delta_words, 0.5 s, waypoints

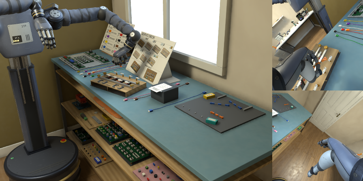R -465 376 1529, 0 100 0, 53 0 -85, 96, tips 15 -12 123, 21 106 124, 4 106 125, -13 107 122, -28 104 102. L -139 633 1883, -3 100 2, 97 2 26, 0, tips 19 -36 106, 19 -55 107, 6 -45 65, -10 -42 57, -21 -41 52. Base. Camera 1544, -2 40 92, 100 5 0

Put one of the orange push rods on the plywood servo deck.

R right 0t500500500 L left 48 down 13 away 12 tipnear 1 cw 41 tipleft 2t499497499i501503498m500500500r500500500l500500500 B500500500
